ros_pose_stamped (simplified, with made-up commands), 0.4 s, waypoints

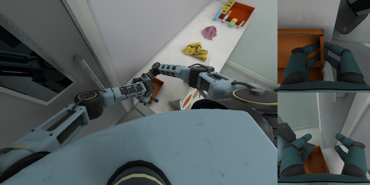R 414 -87 85, -31 86 -40, 94 33 -1, 59, tips 19 -38 131, 19 37 131, -19 38 131, -19 -38 131. L 321 -138 24, -2 2 -100, -64 77 3, 1, tips 18 5 128, 19 -12 128, -19 -13 128, -19 5 128. Base. Head -17 66. Camera 111 -20 717, 39 -12 -91, -30 -95 0
right_pose: {position: {x: 0.4136, y: -0.0874, z: 0.0855}, orientation: {x: -0.484, y: -0.681, z: -0.315, w: 0.450}}
right_gripper: {position: 0.0590}
right_thumb: {thumb_x: 0.0187, thumb_y: -0.0378, thumb_z: 0.1307}
right_index: {index_x: 0.0186, index_y: 0.0373, index_z: 0.1309}
right_middle: {middle_x: -0.0186, middle_y: 0.0381, middle_z: 0.1309}
right_ring: {ring_x: -0.0186, ring_y: -0.0383, ring_z: 0.1308}
left_pose: {position: {x: 0.3213, y: -0.1376, z: 0.0238}, orientation: {x: 0.342, y: -0.940, z: -0.012, w: 0.004}}
left_gripper: {position: 0.0012}
left_thumb: {thumb_x: 0.0184, thumb_y: 0.0051, thumb_z: 0.1276}
left_index: {index_x: 0.0186, index_y: -0.0123, index_z: 0.1279}
left_middle: {middle_x: -0.0186, middle_y: -0.0126, middle_z: 0.1279}
left_ring: {ring_x: -0.0186, ring_y: 0.0047, ring_z: 0.1278}
base: {forward: 0.0000, left: 0.0000, turn_left: 0.000}
head: {pan: -0.302, tilt: 1.151}

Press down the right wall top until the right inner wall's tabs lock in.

right_pose: {position: {x: 0.4116, y: -0.0865, z: 0.0664}, orientation: {x: -0.484, y: -0.681, z: -0.316, w: 0.449}}
right_thumb: {thumb_x: 0.0187, thumb_y: -0.0380, thumb_z: 0.1307}
right_index: {index_x: 0.0186, index_y: 0.0375, index_z: 0.1306}
right_middle: {middle_x: -0.0186, middle_y: 0.0380, middle_z: 0.1305}
right_ring: {ring_x: -0.0186, ring_y: -0.0380, ring_z: 0.1308}
left_pose: {position: {x: 0.3213, y: -0.1374, z: 0.0243}, orientation: {x: 0.342, y: -0.940, z: -0.013, w: 0.005}}
left_gripper: {position: 0.0000}
left_thumb: {thumb_x: 0.0184, thumb_y: -0.0014, thumb_z: 0.1246}
left_index: {index_x: 0.0186, index_y: -0.0039, index_z: 0.1248}
left_middle: {middle_x: -0.0186, middle_y: -0.0046, middle_z: 0.1249}
left_ring: {ring_x: -0.0186, ring_y: -0.0088, ring_z: 0.1207}
base: {forward: 0.0001, left: -0.0001, turn_left: 0.000}
head: {pan: -0.300, tilt: 1.149}
